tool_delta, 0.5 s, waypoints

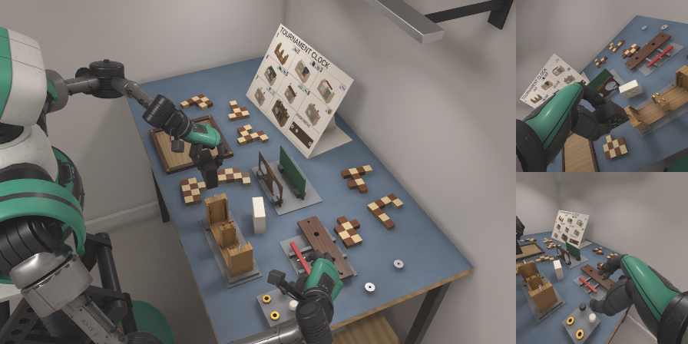R 98 892 596, -30 78 55, 65 -25 71, 52, tips 15 13 124, 24 80 125, 6 80 125, -10 40 66, -21 39 60. L -130 871 921, -2 100 5, -94 0 -33, 27, tips 15 -24 124, 24 -65 126, 6 -66 125, -10 -43 56, -22 -42 51. Base. Camera 1096, 0 70 71, 100 0 0

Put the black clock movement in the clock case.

R500500500500500500501t500500500i500500500m500500500r499500500l500500500 L664493500501498497485t502477493i498512496m500509496r500501500l501501500 B500500500
